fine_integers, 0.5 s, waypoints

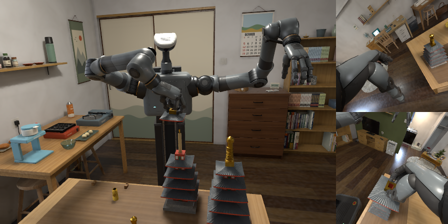R 522 34 440, -35 4 -94, 18 98 -2, 24, tips 17 28 123, 25 68 124, 6 68 124, -13 42 57. L 497 504 545, 0 0 -100, -100 0 0, 96, tips 17 13 122, 29 -106 123, 6 -107 125, -18 -107 121. Base. Camera 1400 43 681, -96 -3 -28, -2 100 -4
52225,3433,43985,-2510,-27712,-165,2376,1657,2767,12283,2542,6789,12445,560,6797,12401,-1348,4215,5710,49741,50430,54495,22182,-22193,34,9600,1687,1263,12196,2906,-10597,12349,560,-10689,12459,-1799,-10703,12099,0,0,0

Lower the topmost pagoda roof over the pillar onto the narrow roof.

52690,5828,40933,-2551,-27756,-260,877,2064,5313,11384,2443,5289,11995,560,5596,11951,-1347,4267,5655,49710,50401,54519,22175,-22191,45,9600,1684,1263,12196,2906,-10597,12349,560,-10689,12459,-1799,-10703,12099,-1,0,3
